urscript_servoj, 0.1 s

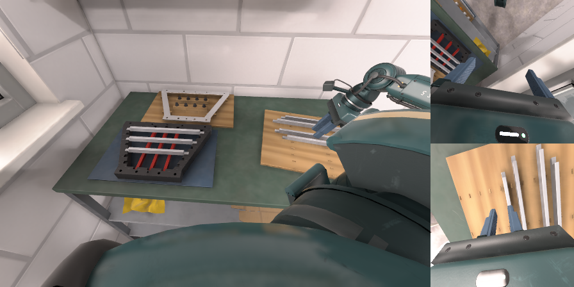R joints 94 122 -99 103 -76 75 -62, 237 -571 82, 26 21 -94, 66 -76 1, 24. L joints 134 48 -108 105 122 -98 55, 398 213 312, 0 0 -100, 0 100 0, 110. Torso joints 392. Base. Head -35 47. Camera 95 -46 469, 56 -39 -73, -57 -82 0
servoj([1.6438, 2.1248, -1.7228, 1.8019, -1.3296, 1.3122, -1.0849]) # right
rq_move(198) # right
servoj([2.3422, 0.8321, -1.8848, 1.8314, 2.1278, -1.7090, 0.9572]) # left
rq_move(0) # left
set_torso([0.392])
set_base([0.000, 0.000, 0.0000])
set_head([-0.6115, 0.8200])

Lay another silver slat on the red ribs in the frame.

servoj([1.6447, 2.0829, -1.7872, 1.7415, -1.3246, 1.2553, -1.1201]) # right
rq_move(215) # right
servoj([2.3413, 0.8297, -1.8851, 1.8298, 2.1278, -1.7087, 0.9573]) # left
set_base([0.000, 0.000, 0.0001])
